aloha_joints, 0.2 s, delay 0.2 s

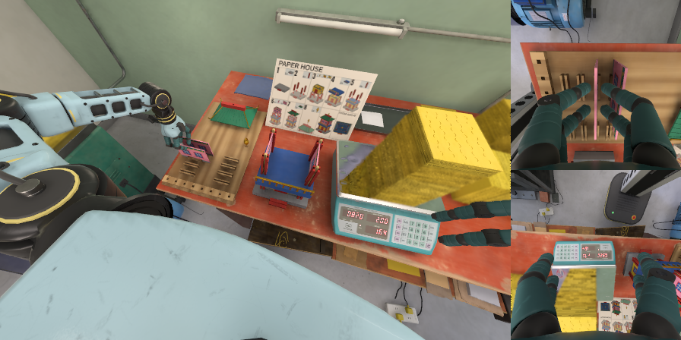R joints 153 82 -122 135 -62 105 132, 302 -281 1196, 0 0 -100, -21 98 0, 112, tips 19 -66 131, 19 66 131, -19 66 131, -19 -66 131. L joints 78 88 -102 98 -94 67 19, 385 487 918, 0 0 -100, 99 15 0, 13, tips 19 15 131, 19 -14 131, -19 -15 131, -19 15 131. Torso joints 786. Base. Head 25 60. Camera 113 29 1469, 45 21 -87, 43 -91 0
[1.364, 1.538, -1.773, 1.705, -1.639, 1.168, 0.331, 0.12, 0.019, 0.015, 0.131, 0.019, -0.014, 0.131, -0.019, -0.015, 0.131, -0.019, 0.015, 0.131, 2.669, 1.425, -2.132, 2.360, -1.088, 1.837, 2.312, 1.00, 0.019, -0.066, 0.131, 0.019, 0.066, 0.131, -0.019, 0.066, 0.131, -0.019, -0.066, 0.131, 0.786, 0.000, 0.000, 0.000, 0.439, 1.047]

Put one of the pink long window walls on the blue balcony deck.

[1.342, 1.522, -1.784, 1.683, -1.630, 1.130, 0.322, 0.00, 0.019, 0.008, 0.131, 0.019, -0.007, 0.131, -0.019, -0.009, 0.131, -0.019, 0.007, 0.131, 2.669, 1.426, -2.132, 2.360, -1.087, 1.837, 2.312, 1.00, 0.019, -0.066, 0.131, 0.019, 0.066, 0.131, -0.019, 0.066, 0.131, -0.019, -0.066, 0.131, 0.786, 0.000, 0.000, 0.000, 0.439, 1.047]
